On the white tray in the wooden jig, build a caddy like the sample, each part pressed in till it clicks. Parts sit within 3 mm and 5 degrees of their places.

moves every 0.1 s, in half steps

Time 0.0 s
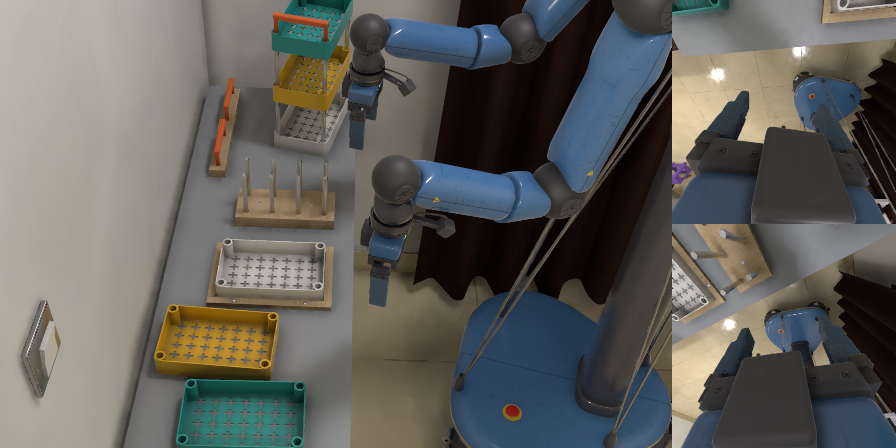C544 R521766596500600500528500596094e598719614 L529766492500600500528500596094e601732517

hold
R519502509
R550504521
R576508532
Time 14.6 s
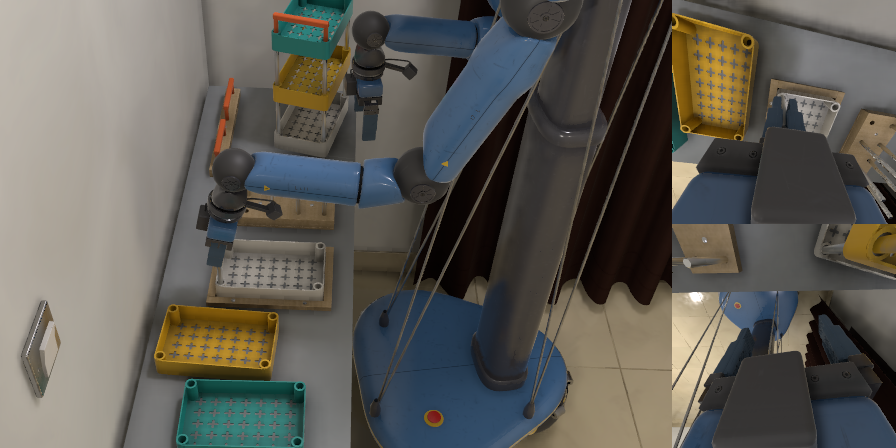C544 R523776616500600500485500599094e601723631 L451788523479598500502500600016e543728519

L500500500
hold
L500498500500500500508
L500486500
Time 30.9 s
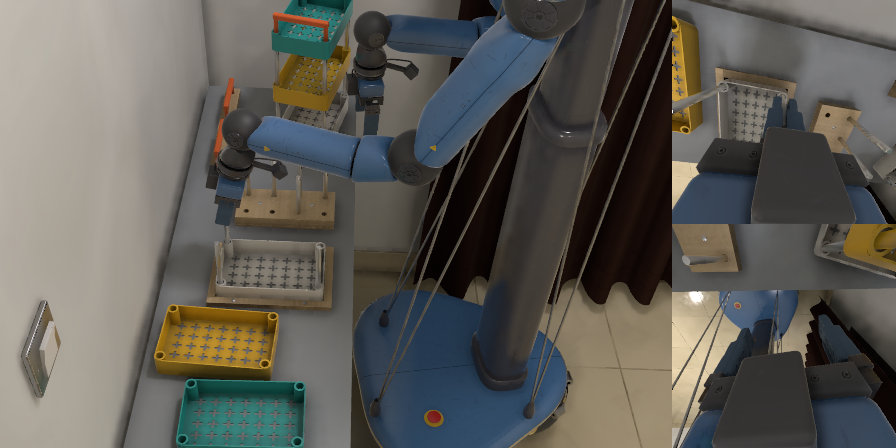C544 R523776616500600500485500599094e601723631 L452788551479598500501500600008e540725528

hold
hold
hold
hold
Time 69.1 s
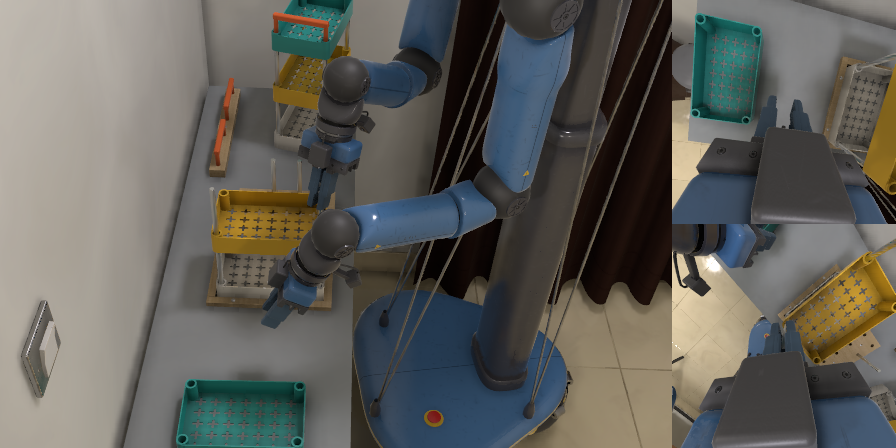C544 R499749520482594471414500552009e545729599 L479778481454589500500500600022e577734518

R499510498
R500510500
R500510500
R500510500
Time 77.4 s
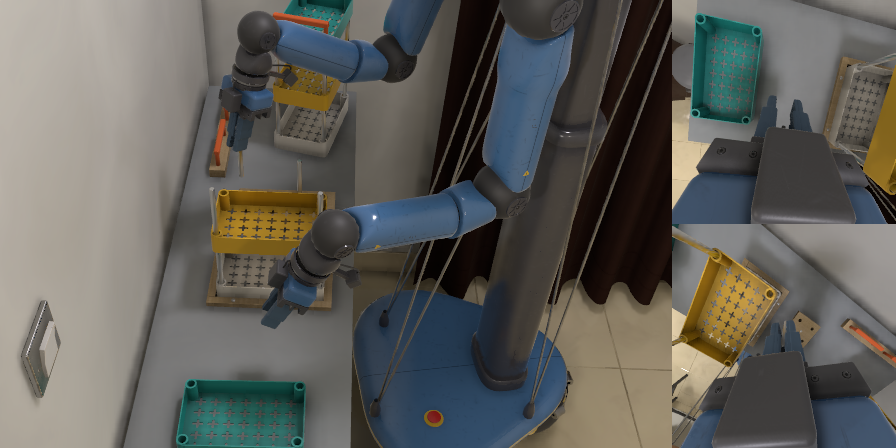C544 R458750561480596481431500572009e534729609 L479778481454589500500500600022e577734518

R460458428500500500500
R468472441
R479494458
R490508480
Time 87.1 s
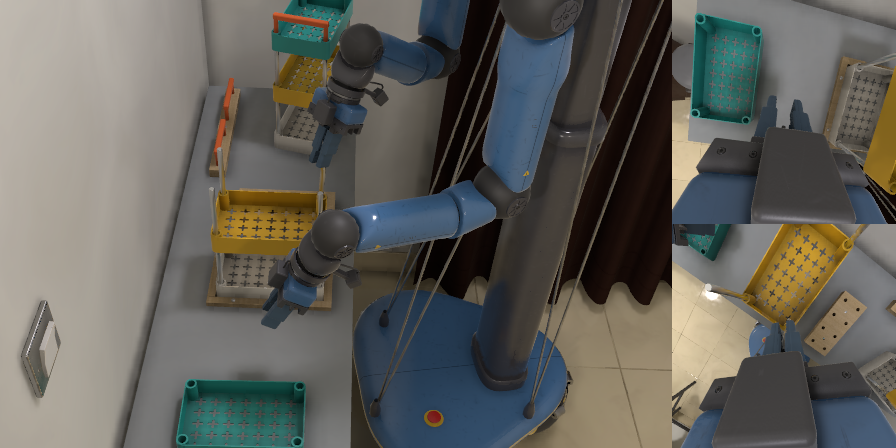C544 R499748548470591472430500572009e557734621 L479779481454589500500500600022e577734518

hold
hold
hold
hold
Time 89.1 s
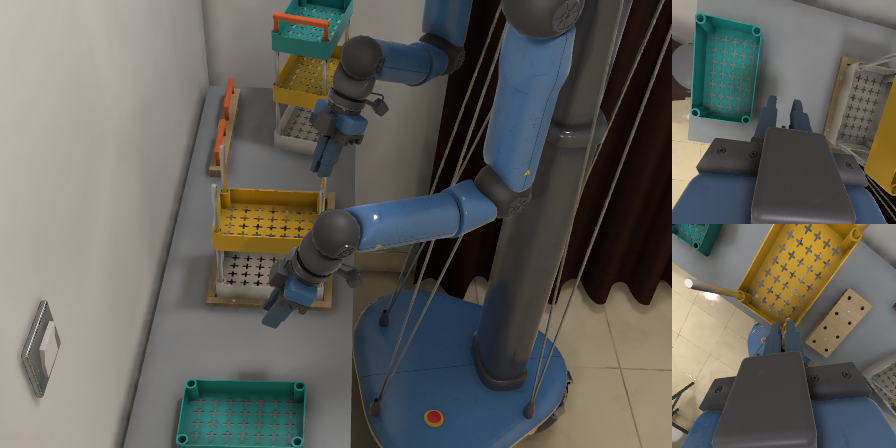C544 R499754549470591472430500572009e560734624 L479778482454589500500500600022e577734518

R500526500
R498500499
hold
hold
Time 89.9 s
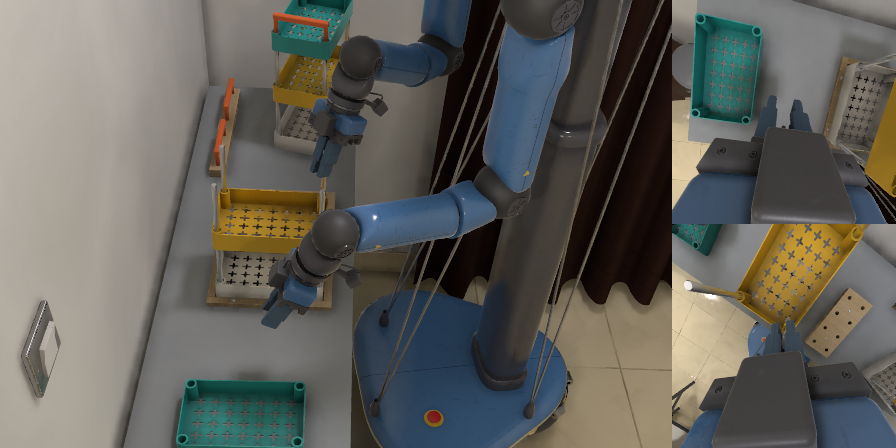C544 R499754548471591472431500572008e559734623 L479778481454589500500500600022e577734518

hold
hold
R498502499501500502514
hold
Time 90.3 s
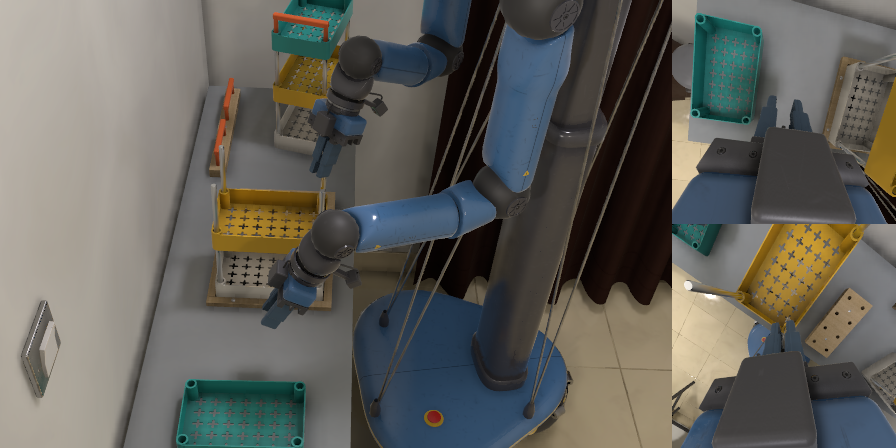C544 R499754548471592472431500572008e559734623 L479779481454589500500500600022e577734518

hold
hold
hold
hold
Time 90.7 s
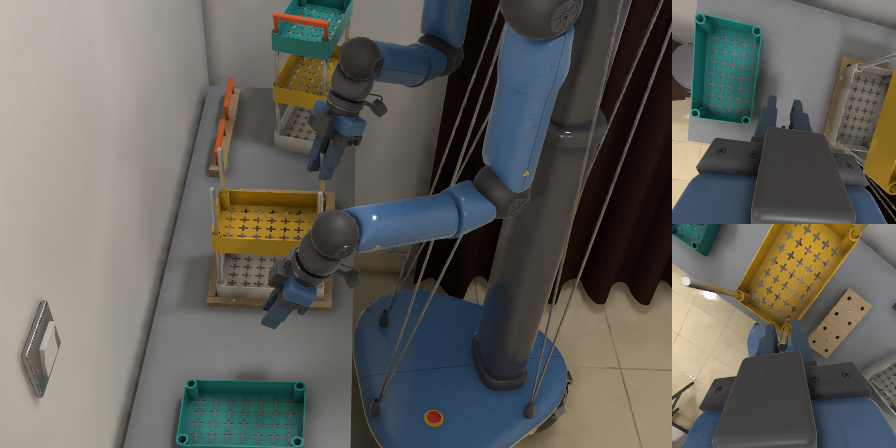C544 R499754548471591472431500572022e559734623 L479779481454589500500500600022e577734518

R500488500498500501508 L490508488500500500508
R502470499 L474522468
R499444498495500506500 L459534452
R494418495487500514500 L447544441
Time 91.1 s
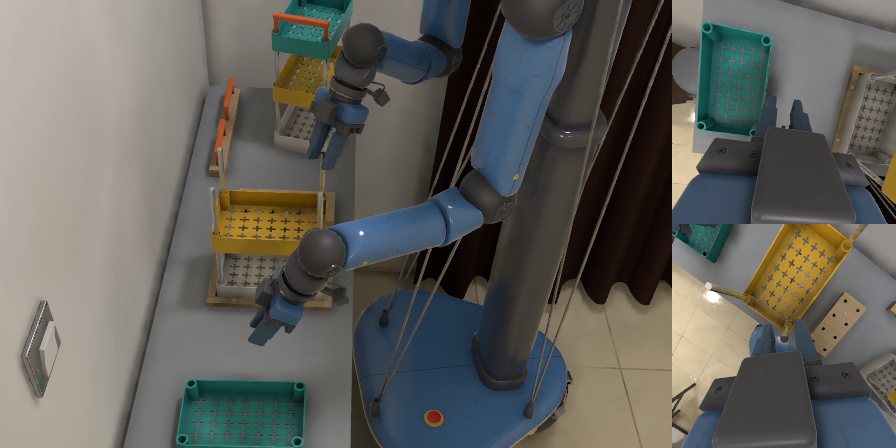C544 R499745548468589469431500572030e558734622 L473784474454589500500500600026e571733514

R490412503485500519500 L452552443499500502500
R489422518486500517500 L467560460
R486458537489500512500 L484556480
R481506556492500509500 L494536493
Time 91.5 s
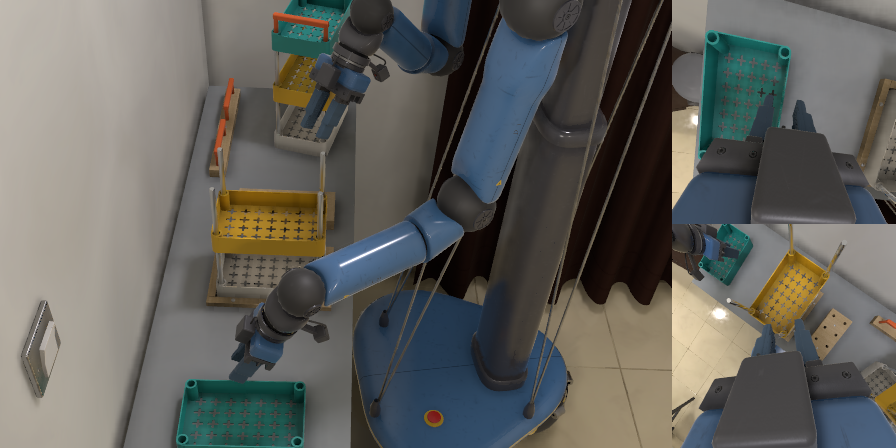C544 R496733553458582460430499572030e560734623 L466796466453588500500500600030e561732508

R477544569 L500516500
R478566573501500498500
R478578573508500491500
R479582571514500485500
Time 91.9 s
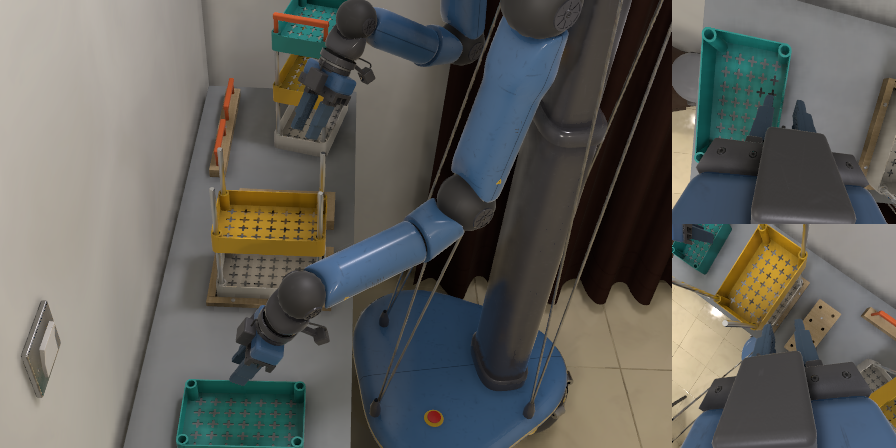C544 R490748569462585463430500572030e571732632 L466797466453588500500500600030e561732508

R483572563518500482500
R486556552516500485500
R491536534511502488500
R498514515
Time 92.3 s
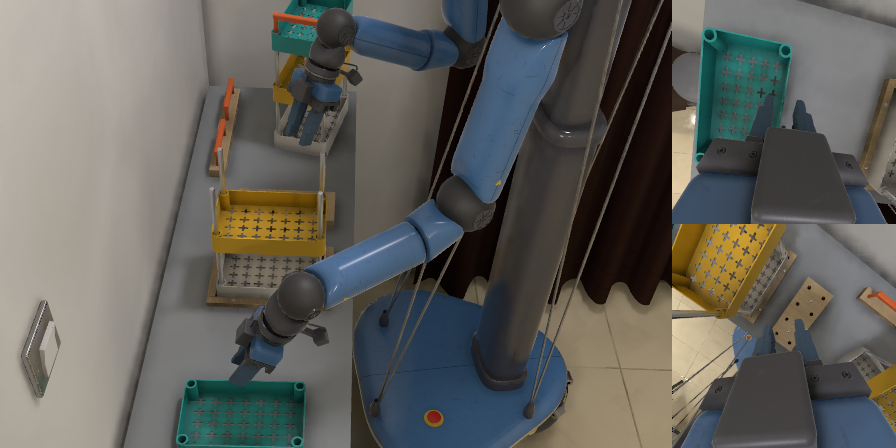C544 R488758579471591471430500572030e572733630 L466798466453588500500500600030e561732508

hold
hold
hold
hold
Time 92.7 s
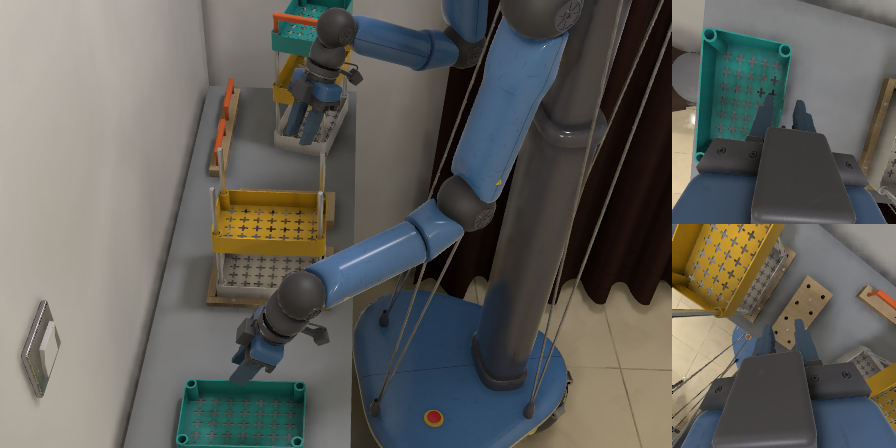C544 R488758579471591472431500572030e572733630 L466798466453588500500500600030e561732508

L500516500
L500532500502500499500
L500542500
L500544500
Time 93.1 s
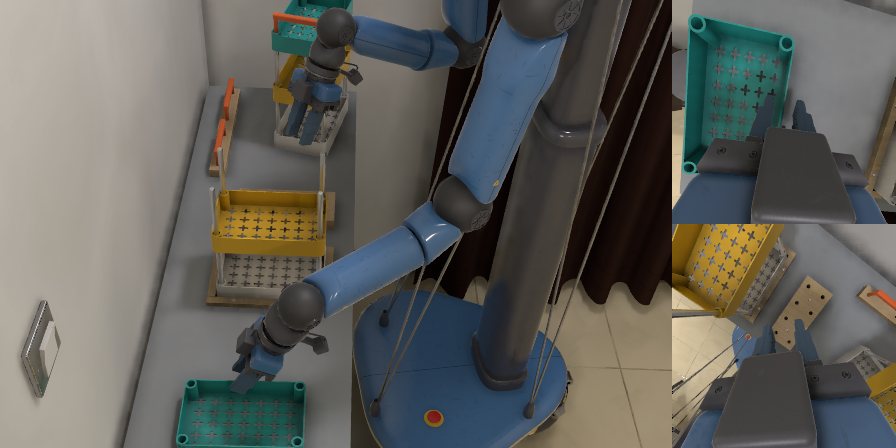C544 R488758579471591472431500572030e572733630 L466805466453588501500499600030e559732507

L500538500
R500500500 L500528500
L502514499
hold
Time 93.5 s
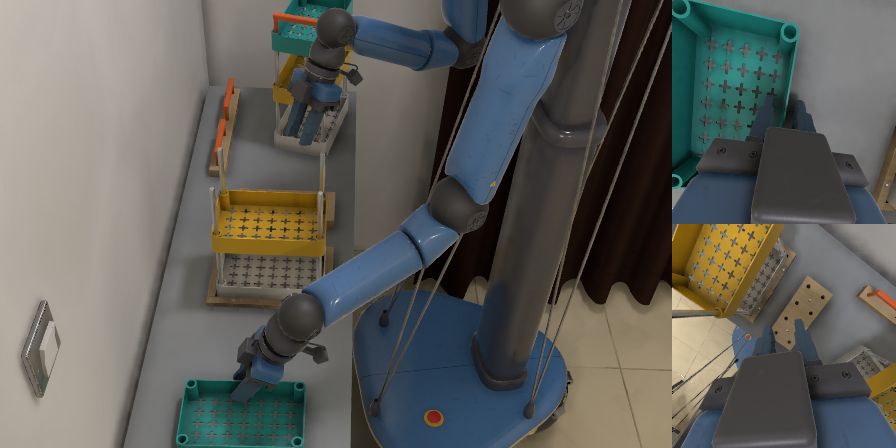C544 R488758579471591472431500572030e572733630 L466810466453588501500499600030e558731505

hold
L501500502500498500470
hold
hold
hold
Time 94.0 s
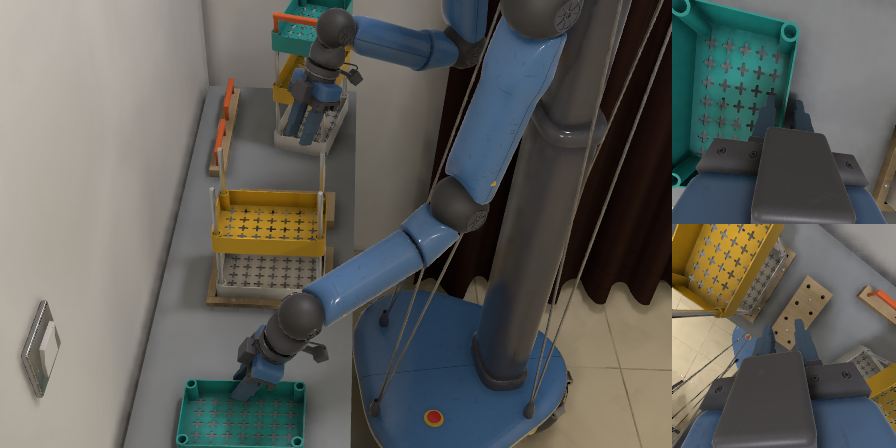C544 R488758579471591472431500572030e572733630 L466810466453588500499499600019e558731506

hold
hold
hold
hold
L500484500
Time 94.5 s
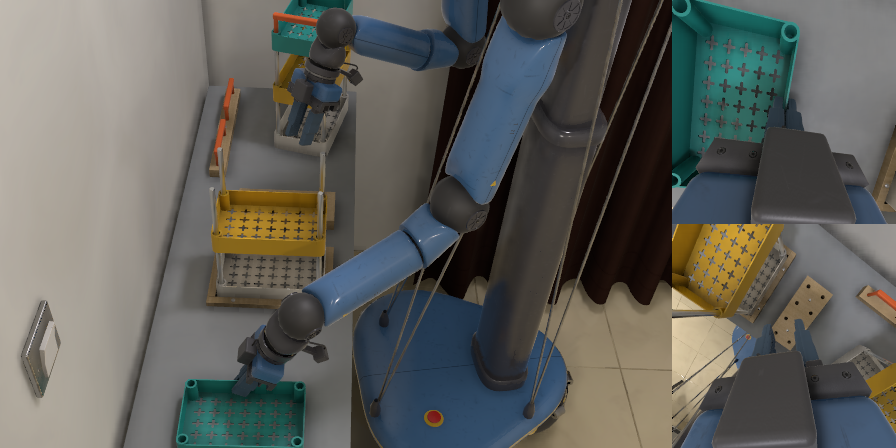C544 R488758579471591472431500572030e572733630 L466810466453588500499499600006e558731506

L500466500
L500438500
L500412500
L500396500498502501500
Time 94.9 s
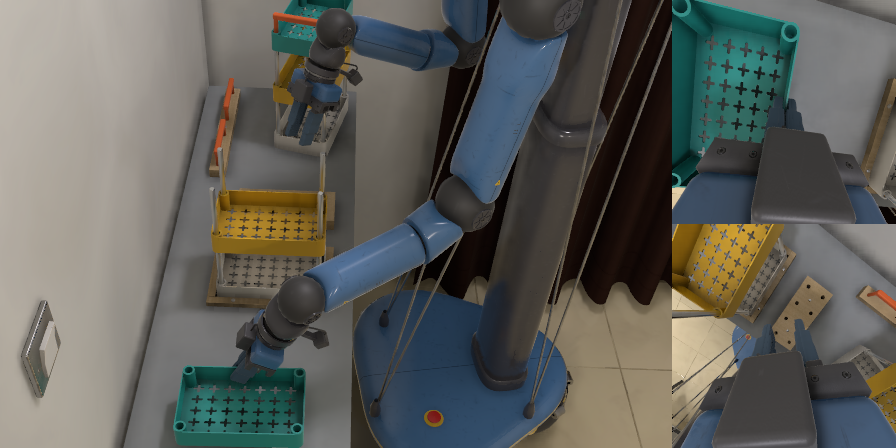C544 R488758579471591472431500572030e572733630 L466797466453588500499500600006e561732508

L500392500
L498392501
L498392499
L498392499
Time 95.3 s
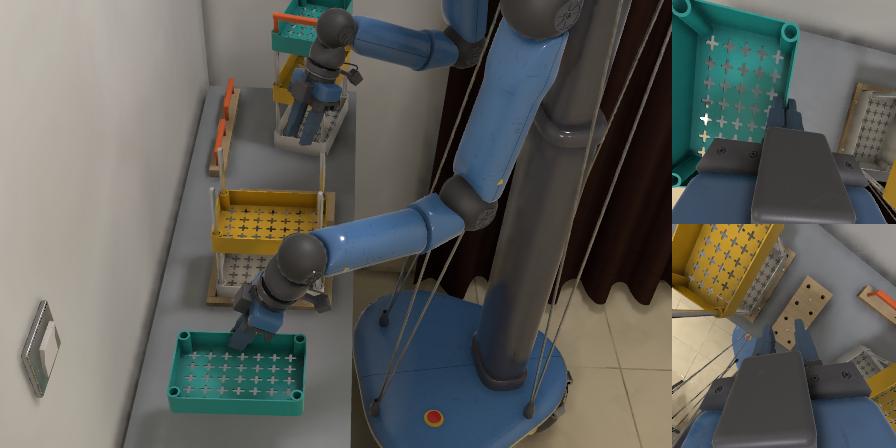C544 R488758579471591472431500572030e572733630 L466774466453588500500500600006e561732508

L499390502
L502394514
L502398529
L504414555
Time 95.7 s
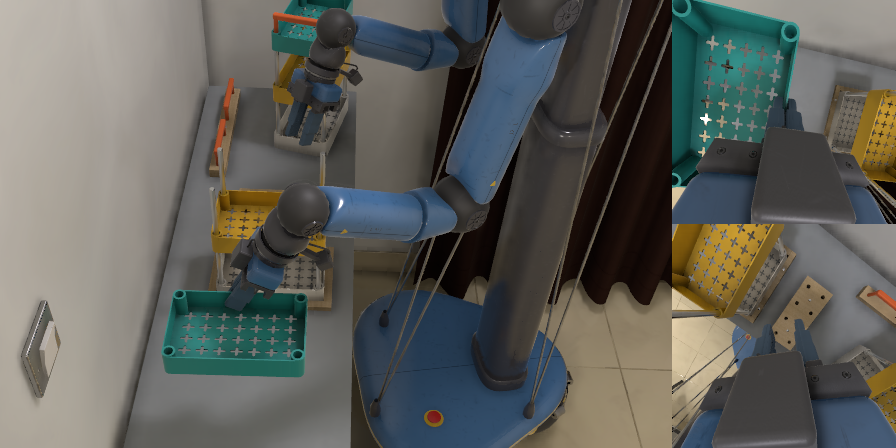C544 R488758579471591472431500572030e572733630 L467750469453588500500500600006e557731506

L507434579500502500500
L507456596
L510472603
L511478607
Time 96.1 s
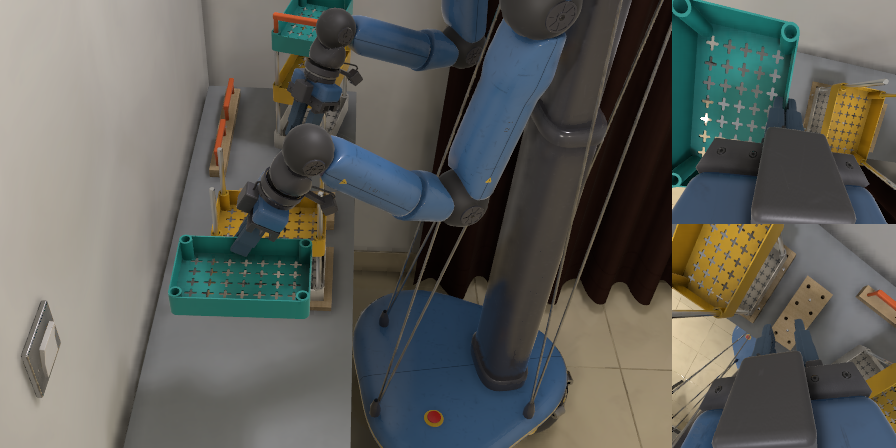C544 R488758579471591472431500572030e572733630 L468740489453588500500501600006e559732511

L511480607500502500500
L508482606
L508482606
L511482607
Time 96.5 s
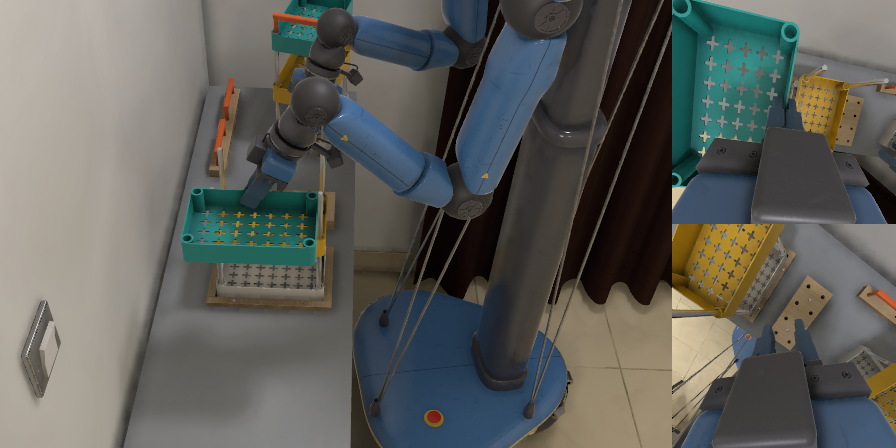C544 R488758579471591472431500572030e572733630 L470736512453588499501501600006e561732516

L511482607
L510482605
L510482605
L510482605500502500500
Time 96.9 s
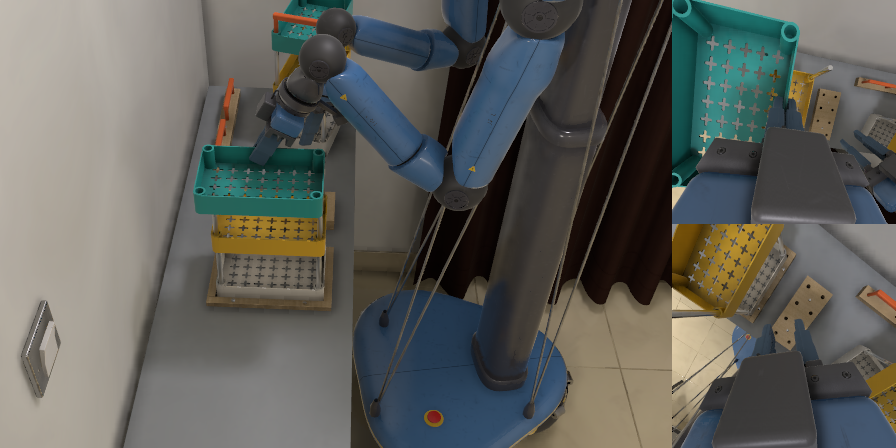C544 R488758579471591472431500572030e572733630 L472732535453588499501501600006e559732521

L508488598
L507512573
L505532544
L504530520
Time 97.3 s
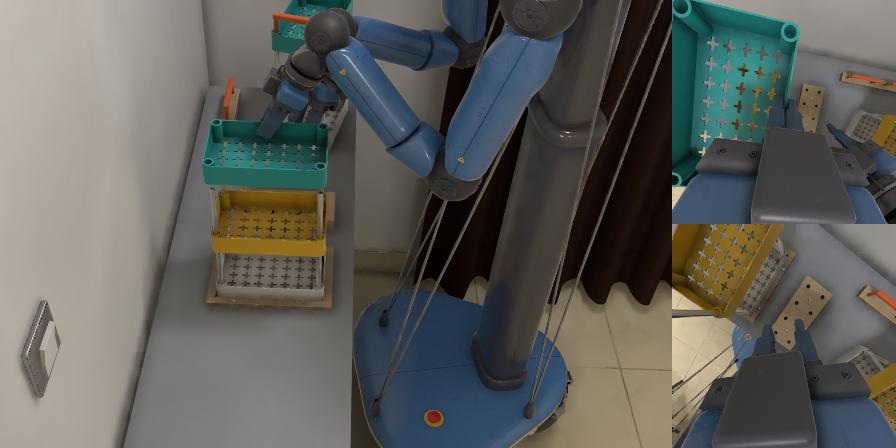C544 R488758579471591472431500572030e572733630 L473734552453588499501501600006e558732525

L501516504
hold
hold
hold
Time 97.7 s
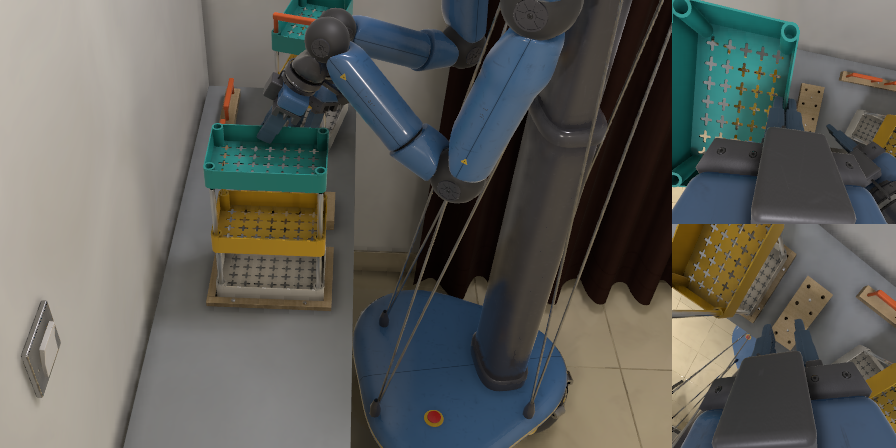C544 R488758579471591472431500572030e572733630 L473736552453588500501501600006e559732525

hold
hold
hold
hold
L502504499
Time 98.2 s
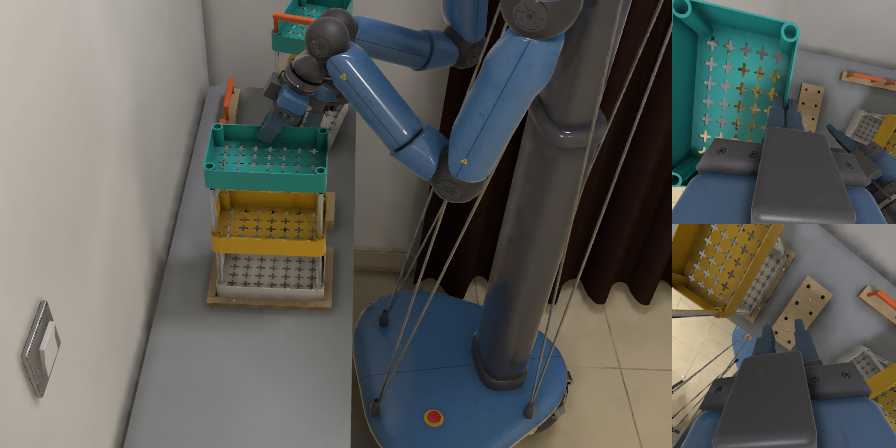C544 R488758579471591472431500572030e572733630 L473736552453588500501501600006e559732525

L502508501
L502510501
L501510502
L500510500
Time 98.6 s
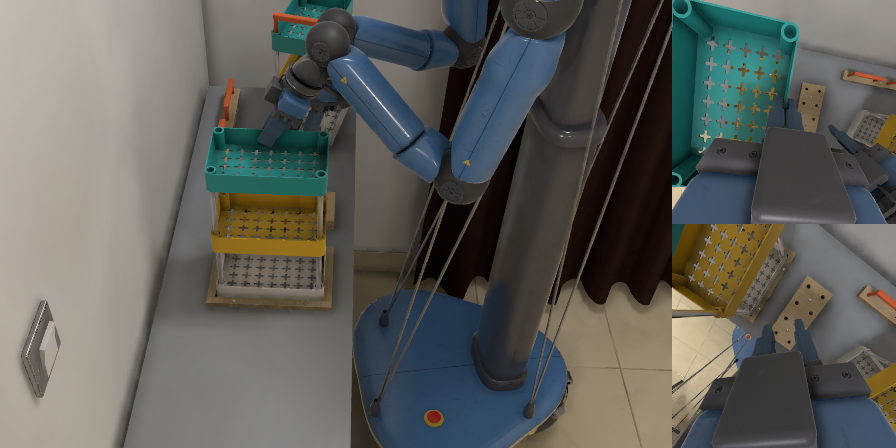C544 R488758579471591472431500572030e572733630 L474739553453588500501501600006e560732524

L500510500
L500510500
L500510500
L502510499
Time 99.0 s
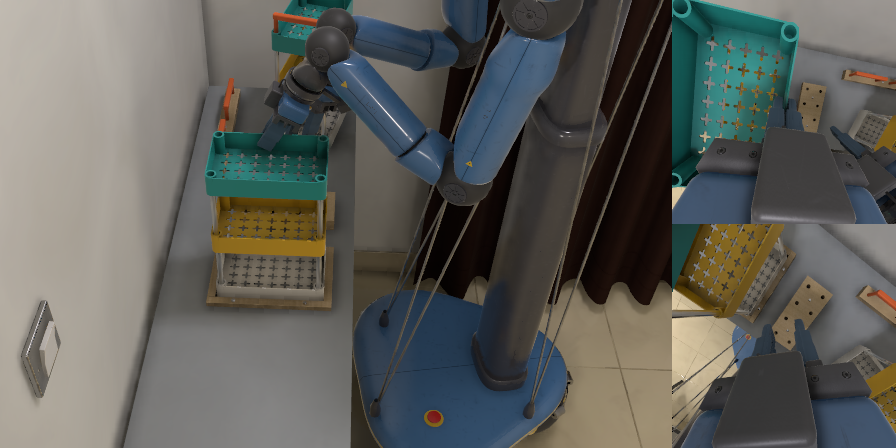C544 R488758579471591472431500572030e572733630 L474741553453588500502501600006e562732524

L502510499
L500506500
hold
hold
L500500500500500500516
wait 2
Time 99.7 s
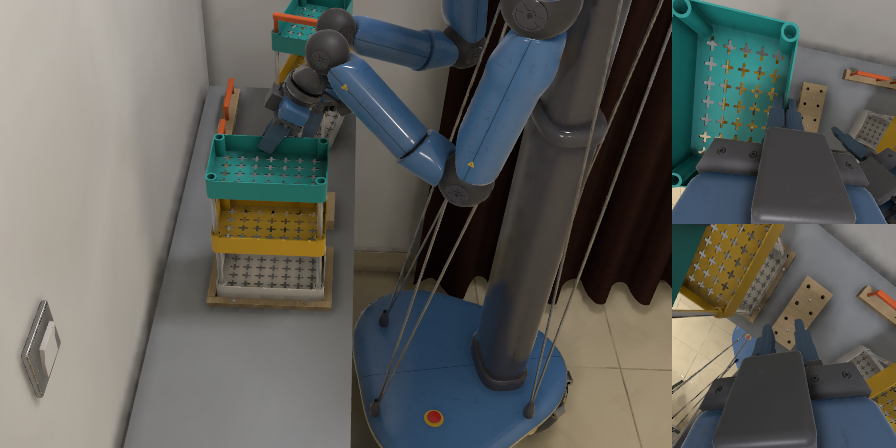C544 R488758579471591472431500572030e572733630 L474742553453588500502501600006e563732523

hold
hold
hold
L500490500
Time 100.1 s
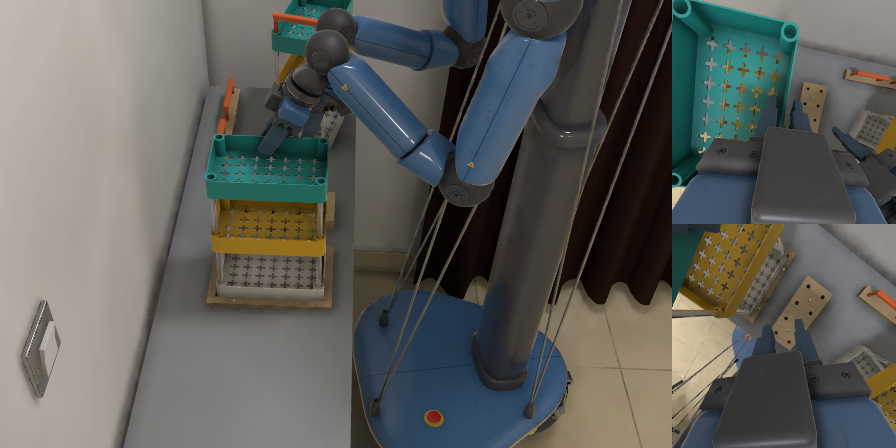C544 R488758579471591472431500572030e572733630 L474742553453588500501501600022e563732523

L500470500
L501450498
L500440492501500502500
L500446479499500504500
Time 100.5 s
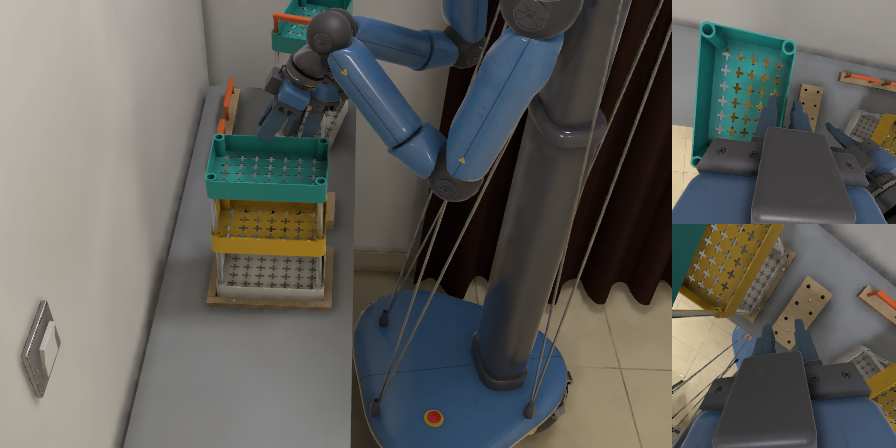C544 R488758579471591472431500572030e572733630 L474731551452588500502501600022e558732525

L501466460499500504500
L501490446501500504500
L503518439501500504500
L503540447501500504500
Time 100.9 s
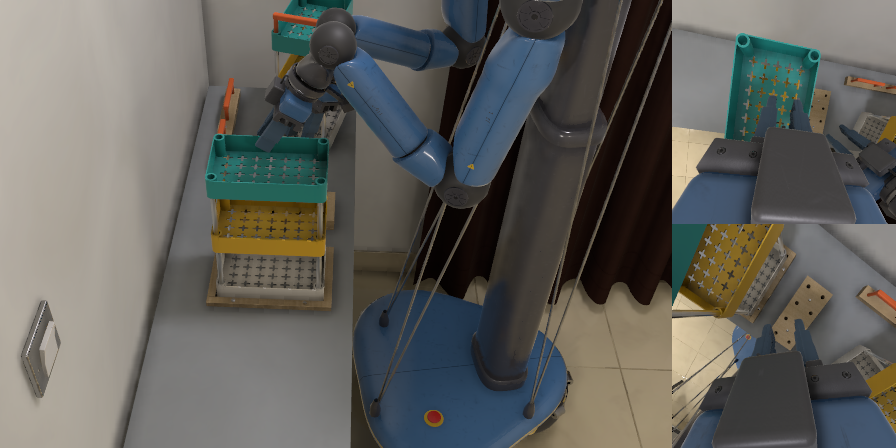C544 R488758579471591472431500572030e572733630 L474731540449586501502500600022e561732522

L501554466500500506500
L499554484
L501542496
L500526500
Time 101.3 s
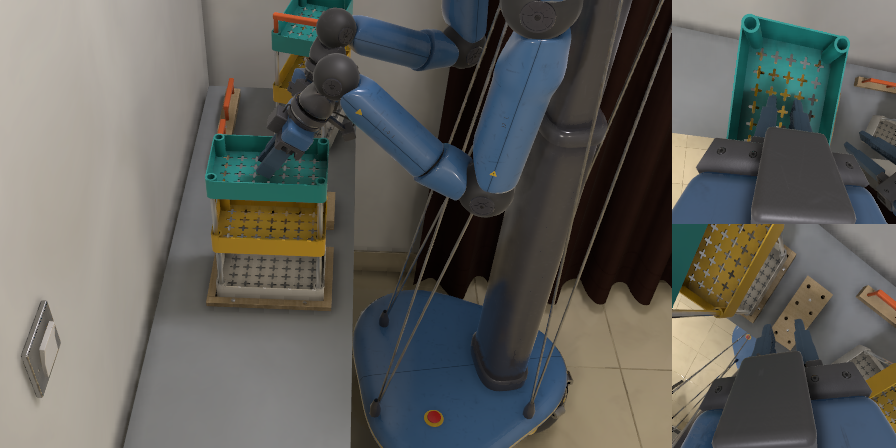C544 R488758579471591472431500572030e572733630 L474742536447585501502500600022e571734518

L500512500
hold
hold
hold
L500502500
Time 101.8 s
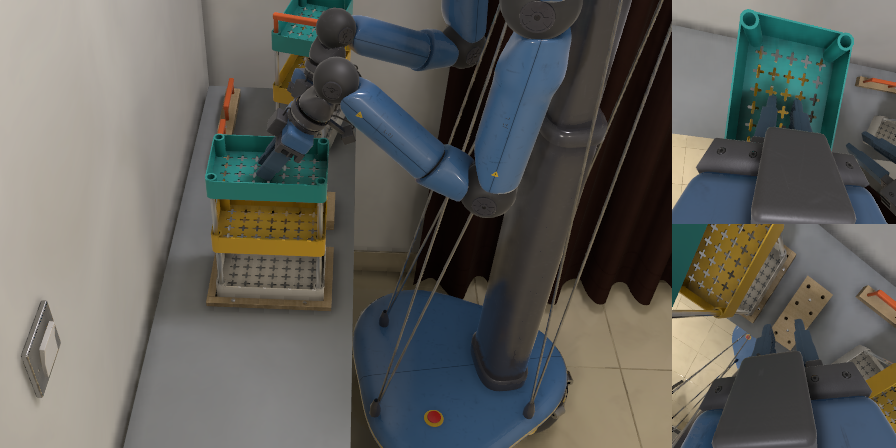C544 R488758579471591472431500572030e572733630 L474743536447585500502501600022e572734518

L501506502
L500508500
L502510499
L502512499
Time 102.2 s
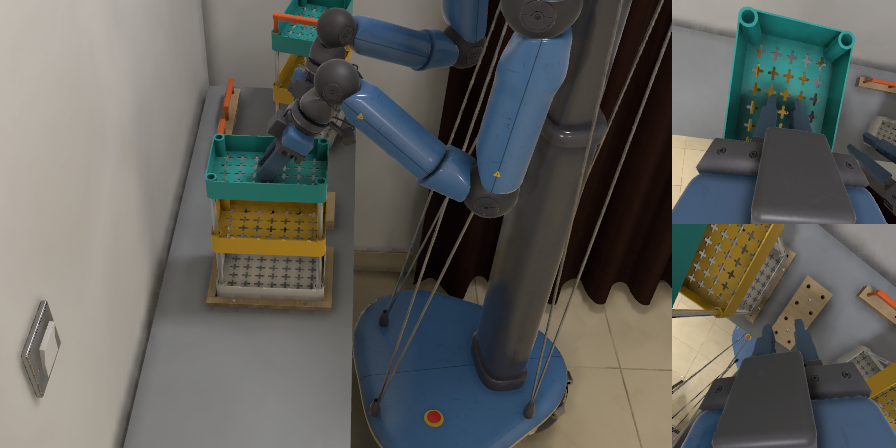C544 R488758579470591472431500572030e572733630 L474743536446584501502500600022e572734518

L502518499
L504522499
L504526499
L504530499
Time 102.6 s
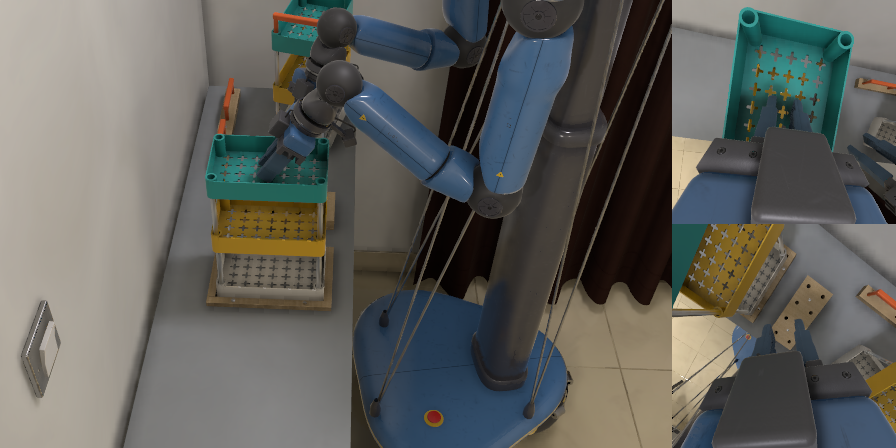C544 R488758579470591472431500572030e572732630 L474744536445583501502500600022e574734517

L506534498
L506540498
L508542498
L498502499500500500500
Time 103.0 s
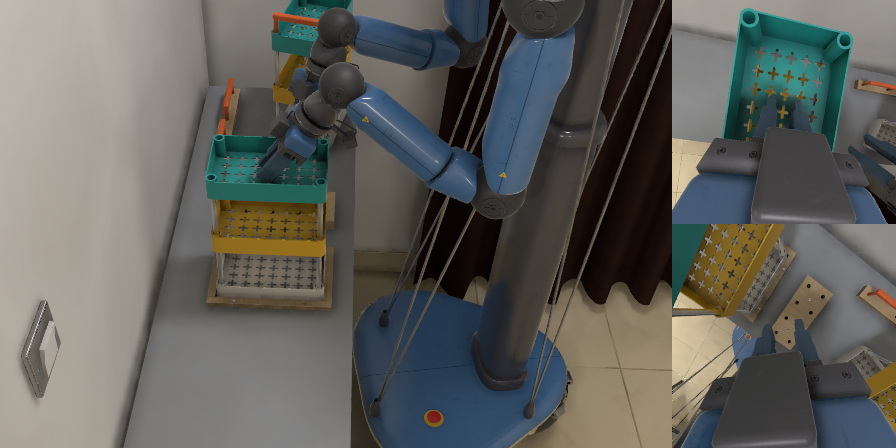C544 R488758579470591472431500572030e572732630 L474744536443582501502500600022e575734517

hold
hold
L500502500
hold
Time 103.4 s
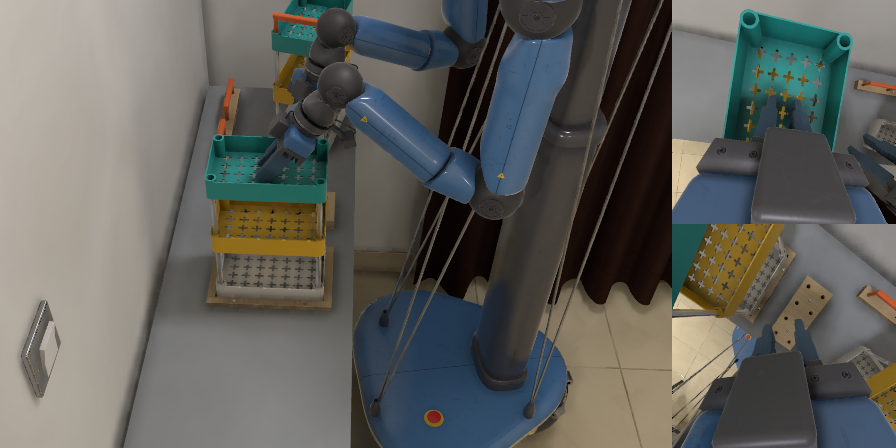C544 R488758579471591472431500572030e572733630 L474744536444583501502500600022e575734517

hold
R486508515501516502500 L500474500
R472516527501530504500 L500442500
R468518532502534506500 L497422497
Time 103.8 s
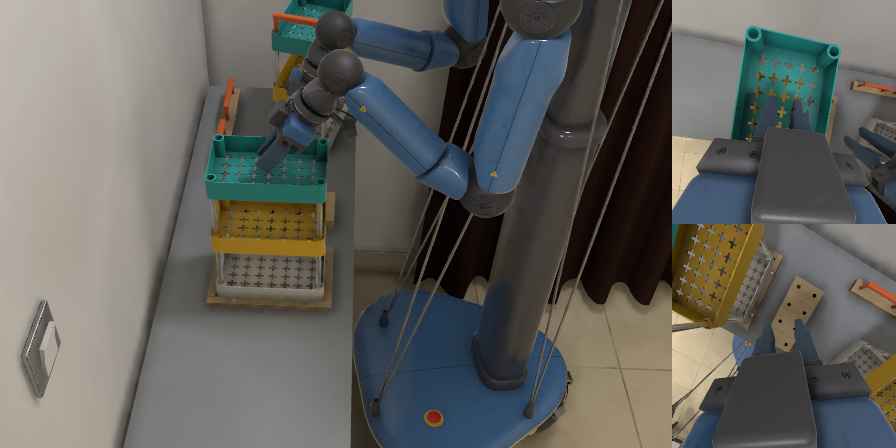C544 R484760583465591477442498581030e572733630 L474736536444583501502500600022e571734518

R468518534504536505500 L497418490
R468516534504536505500 L490430472
R470516532502536506500 L480448454
R470516532502536506500 L472480433
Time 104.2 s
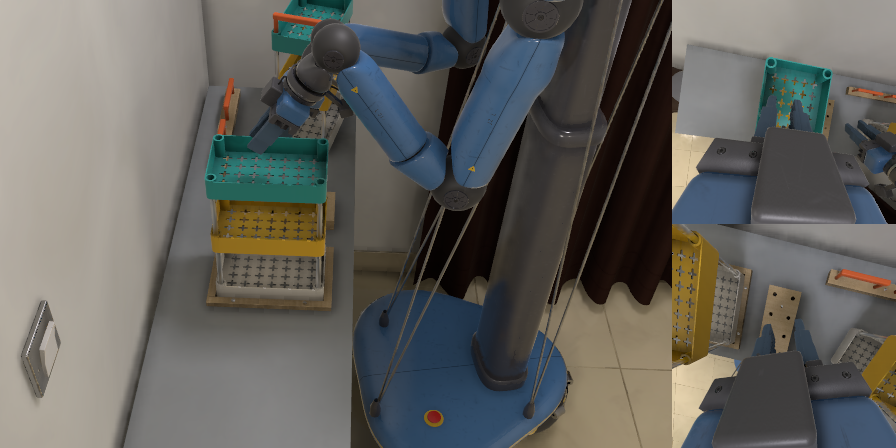C544 R477764590457590489466495594030e572733629 L471722529444583501502500600022e559732520

R470516532504536505500 L467508418
R470516532504536505500 L466526414
R470516532502536506500 L467534416
R470516534502536506500 L469542422
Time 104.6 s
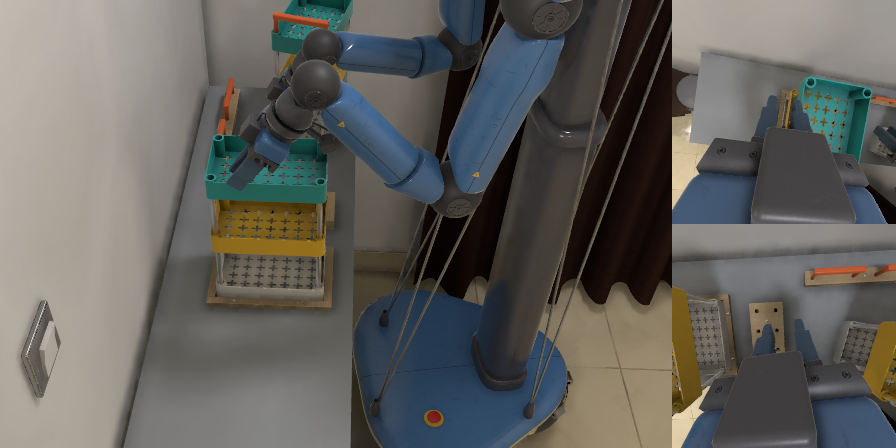C544 R470768597452588503494493600030e570733628 L464728510444583501502500600022e557732516

R473516535504536505500 L471544431
R472516533504536505500 L480546454
R472516533502536506500 L491544478
R472516533502536506500 L498528494
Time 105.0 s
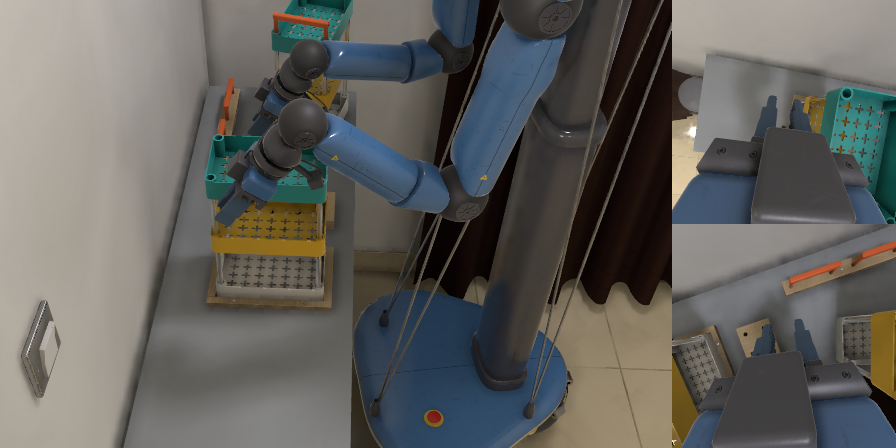C544 R464772604452586518521491597030e565733626 L460738501444583501502500600022e559732514

R472516533504536505500
R475516535503534503500
R474516533501534504500
R474516533502536506500
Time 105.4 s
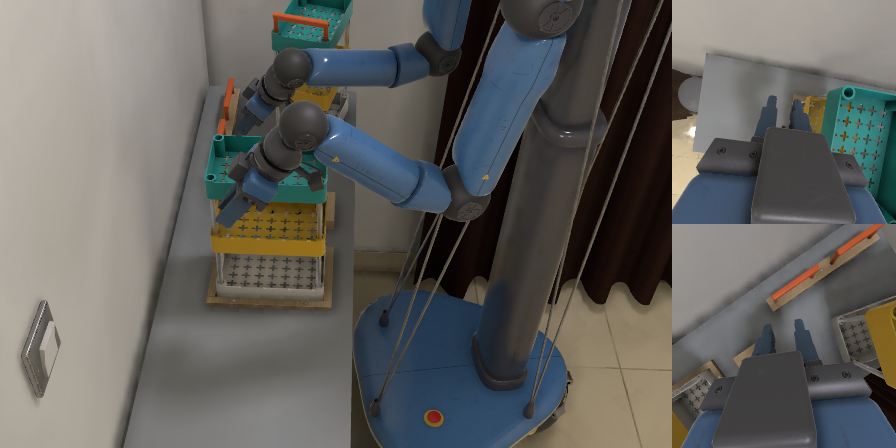C544 R458775612456584532547491588030e558734623 L460738501444583501502500600022e560732514

R474516533504536505500
R474516533504536505500
R474514533502536506500
R474514533502536506500
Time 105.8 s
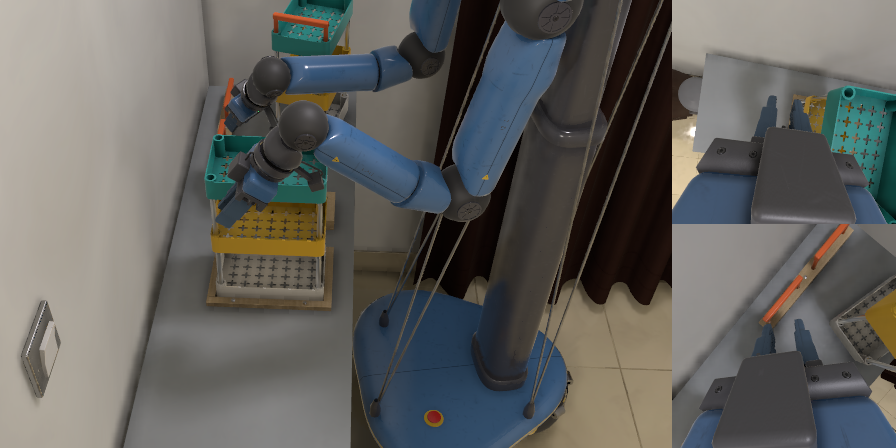C544 R452779619463582545570492571030e550733620 L460738501444583501502500600022e560732514

R476516532501536504500
R476516532503534503500
R476516530504534505500
R477516530502536506500
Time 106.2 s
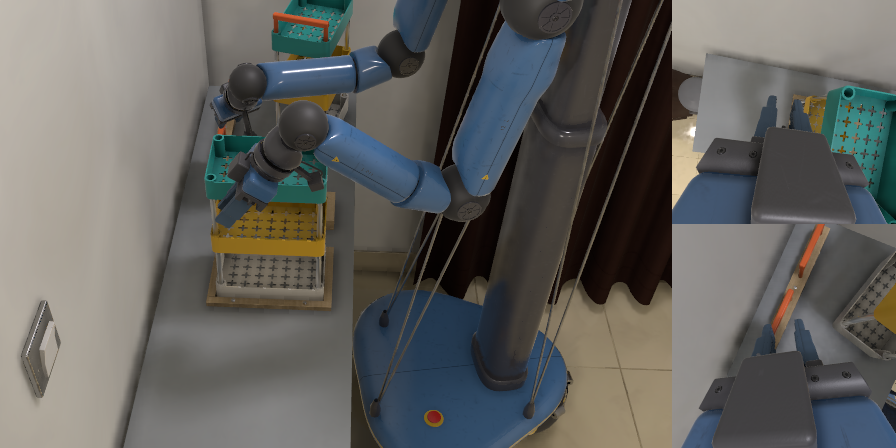C544 R446783626474579555586494550030e539731617 L460738501444583501502500600022e560732514

R477518530502536506500
R479524527502536506500
R482528524501536504500
R485532521501534504500
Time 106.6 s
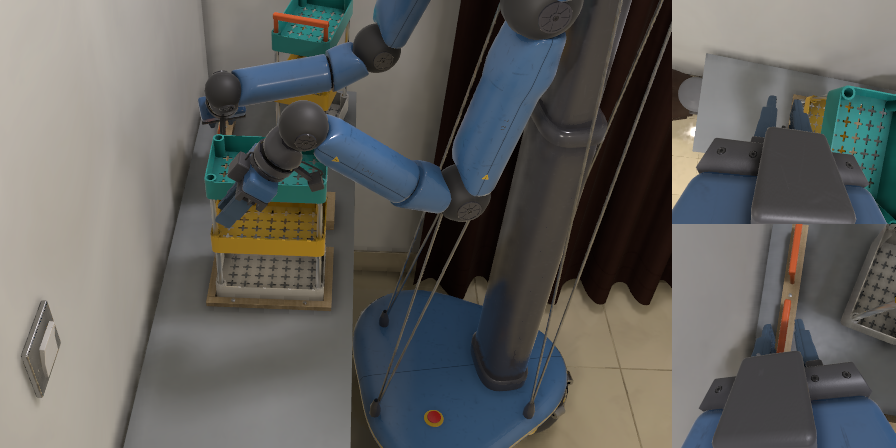C544 R441789632488578561597496524030e526727615 L460738501444583501502500600022e560732514

R490536515502534506500
R497540509502536506500
R499542504502532506500
R501546502501520504500
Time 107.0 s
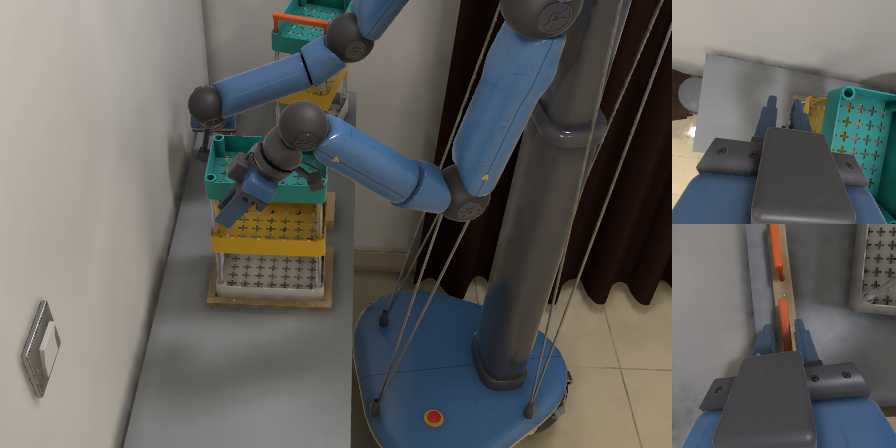C544 R440796634499577564600500501030e513720613 L460738501444583501502500600022e560732514

R502548499
R502530499
hold
hold
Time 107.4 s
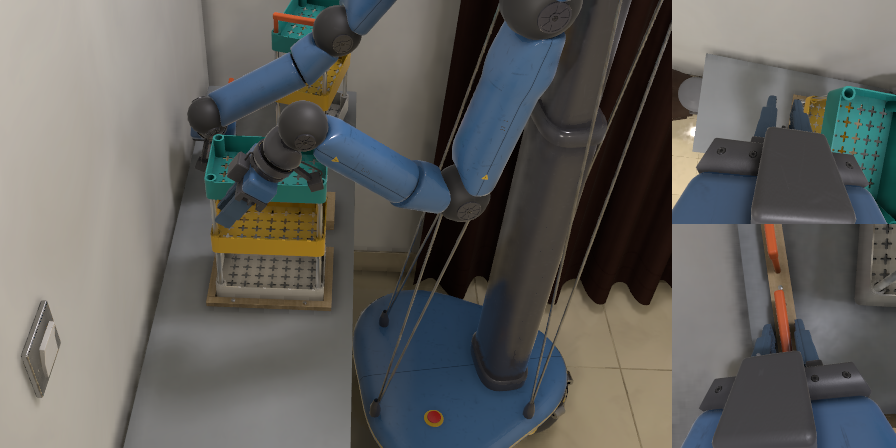C544 R440803634501577564600501498030e506715611 L460738501444583501502500600022e560732514

hold
hold
hold
R500500500499500498470
hold
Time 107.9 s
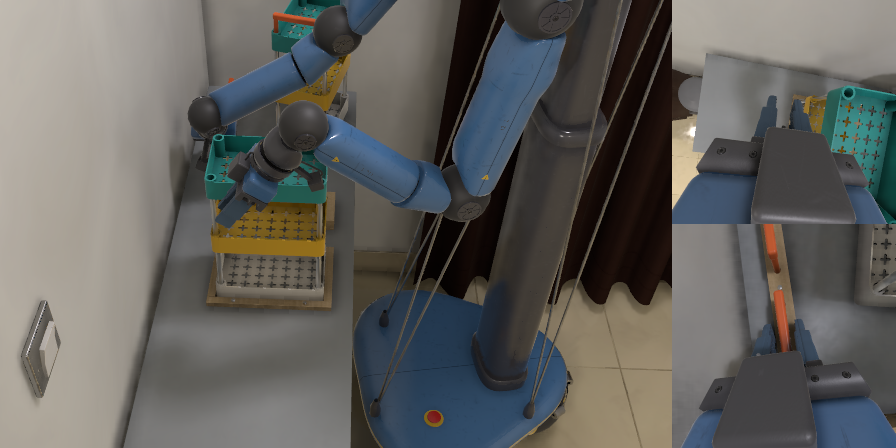C544 R441803634501577564600500498030e506715611 L460738501444583501502500600022e560732514

hold
hold
hold
hold
